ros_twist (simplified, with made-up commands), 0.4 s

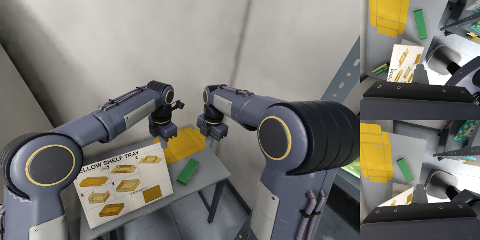R 468 -250 310, 0 0 -100, -91 -42 0, 0. L 493 -72 329, 0 0 -100, -91 -42 0, 0. Base. Camera 57 -23 794, 76 -20 -62, -25 -97 0

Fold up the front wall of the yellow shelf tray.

right_twist: {linear: {x: -0.001, y: 0.000, z: 0.000}, angular: {x: 0.00, y: 0.00, z: 0.00}}
right_gripper: {position: 0.000}
left_twist: {linear: {x: -0.001, y: 0.000, z: 0.001}, angular: {x: 0.00, y: 0.00, z: 0.00}}
left_gripper: {position: 0.000}
cmd_vel: {linear: {x: 0.246, y: -0.054}, angular: {z: -0.168}}
